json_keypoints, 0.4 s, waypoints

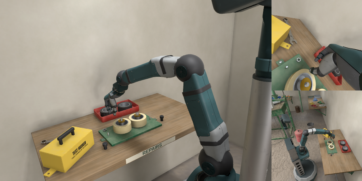R 625 -93 966, 0 -1 -100, 98 -18 0, 15, tips 16 26 124, 15 68 126, 6 44 74. Base. Camera -68 630 1434, 55 -76 -34, -82 -56 -7
{"arm": {"points": [625.4, -92.3, 1086.2, 607.9, -89.9, 966.2, 642.2, -96.2, 966.1], "thumb": [15.6, 25.8, 124.4], "index": [15.5, 67.9, 125.5], "middle": [6.0, 43.5, 74.3]}, "base": [0.0, 0.0, 0.000]}

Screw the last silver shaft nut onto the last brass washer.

{"arm": {"points": [649.8, -61.2, 1032.2, 632.6, -59.6, 912.2, 667.0, -63.9, 912.2], "thumb": [15.9, 25.8, 124.3], "index": [15.3, 67.9, 125.7], "middle": [5.8, 43.7, 73.7]}}
